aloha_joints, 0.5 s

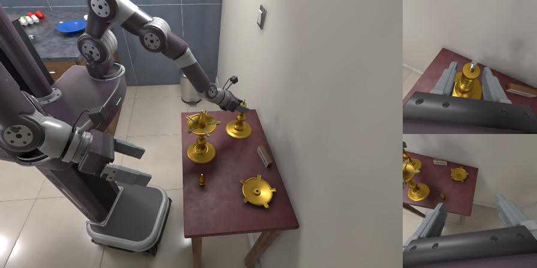R joints 30 -18 29 143 108 38 11, 366 -216 380, 74 24 -63, 51 -81 28, 94. L joints 5 30 83 35 51 -28 149, 603 316 155, 69 42 -58, 52 -85 0, 48. Torso joints 806. Base. Camera 554 -465 795, -12 66 -74, 98 19 1
[0.084, 0.519, 1.445, 0.602, 0.892, -0.485, 2.599, 0.52, 0.527, -0.323, 0.510, 2.503, 1.885, 0.656, 0.195, 1.00, 0.806, 0.000, 0.000, 0.000]

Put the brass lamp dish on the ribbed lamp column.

[0.026, 0.163, 1.540, 0.964, 0.843, -0.572, 2.715, 0.52, 0.525, -0.327, 0.540, 2.490, 1.902, 0.659, 0.176, 1.00, 0.810, 0.000, 0.000, 0.000]
